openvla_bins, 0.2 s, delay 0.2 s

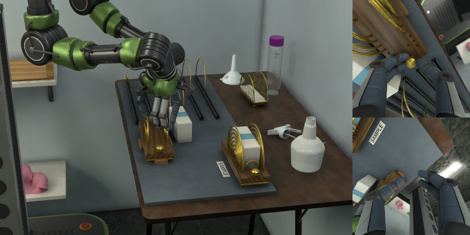R -22 12 1618, -1 91 42, -50 36 -78, 28, tips 0 -23 145, 12 22 146, -12 22 146. L -82 -4 1936, -1 91 42, -83 -24 50, 14, tips 0 17 145, 12 -13 145, -12 -15 146. Base. Camera 888, 1 -90 -43

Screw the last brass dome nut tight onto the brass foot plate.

128 128 128 128 128 128 57 128 128 128 128 128 128 128 128 128 128 128 127 126 202 164 0 128 128 128 128 127 128 128 127 129 128 128 128
